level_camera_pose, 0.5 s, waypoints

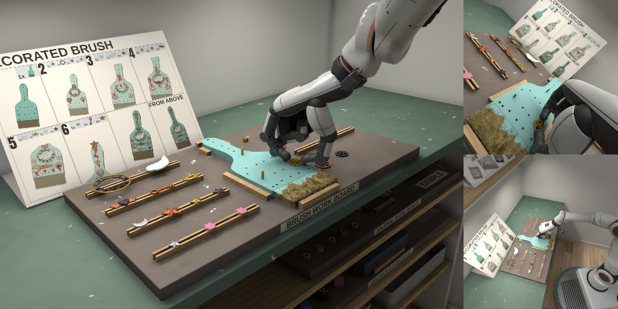R 111 364 756, -3 100 2, -85 -3 53, 10, tips 24 45 154, 25 87 157, 9 64 89, -14 60 79, -31 59 72. Base. Camera 1205, -2 41 91, 100 4 0
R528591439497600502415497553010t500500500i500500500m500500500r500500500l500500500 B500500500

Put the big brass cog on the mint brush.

R528592439497600502416497554000t502508497i501492497l501500501
